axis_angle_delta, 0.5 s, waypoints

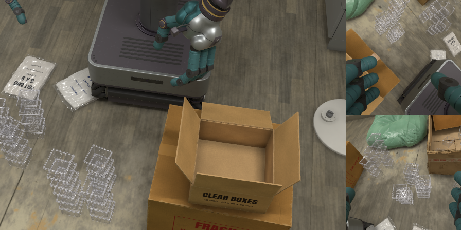R 387 -582 525, 72 30 -62, 19 -95 -25, 202, tips 0 -119 232, 37 116 235, 0 116 235, -37 116 235. L 588 115 683, 7 -40 -91, -70 -67 24, 111, tips 0 73 232, 37 -66 235, 0 -66 235, -37 -66 235. Camera 1605 171 1826, -58 -2 -82, -13 99 6

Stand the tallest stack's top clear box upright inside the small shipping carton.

right position: 0.0 0.0 0.0; rotation: 0.18 -0.86 0.48 0.1
left position: 9.1 -13.9 -1.4; rotation: 0.72 -0.10 0.68 10.3; gripper: 10.6; thumb: 0.0 -0.4 0.0; index: 0.0 0.1 0.0; middle: 0.0 0.1 0.0; ring: 0.0 0.1 0.0
